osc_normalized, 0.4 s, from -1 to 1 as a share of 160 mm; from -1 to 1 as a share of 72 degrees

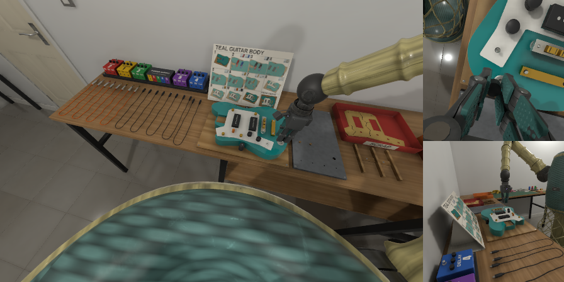R 536 -249 128, 0 -1 -100, 99 -14 0, 17. Base. Head 7 55. Camera 122 8 636, 57 7 -82, 12 -99 0

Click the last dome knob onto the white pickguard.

[-0.003, 0.271, -0.137, 0.000, 0.000, 0.000, 0.83, 0.000, 0.000, 0.000, 0.000, 0.000]
